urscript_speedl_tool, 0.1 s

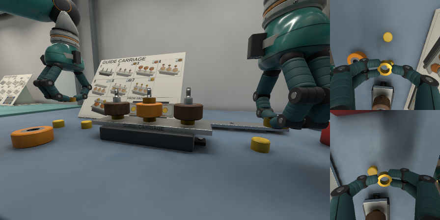R 169 49 170, -1 100 -5, -26 -5 -96, 20, tips 0 -21 130, 12 14 130, -12 17 131. L -268 24 331, -1 100 -5, 26 5 96, 20, tips 0 21 129, 12 -16 130, -12 -17 131. Base. Camera 102, 0 14 99, 100 0 0

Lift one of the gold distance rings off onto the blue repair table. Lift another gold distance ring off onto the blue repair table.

speedl(in_tool([0.134, 0.028, 0.113, 0.00, 0.00, 0.00]), a=5) # right
rq_move(245) # right
set_thumb([0.000, 0.000, 0.000]) # right
set_index([0.000, 0.000, 0.000]) # right
set_middle([0.000, 0.000, 0.000]) # right
speedl(in_tool([0.201, 0.009, 0.080, 0.00, 0.00, 0.00]), a=5) # left
rq_move(244) # left
set_thumb([0.000, 0.000, 0.000]) # left
set_index([0.000, 0.000, 0.000]) # left
set_middle([0.000, 0.000, 0.000]) # left
set_base([0.000, 0.000, 0.00])
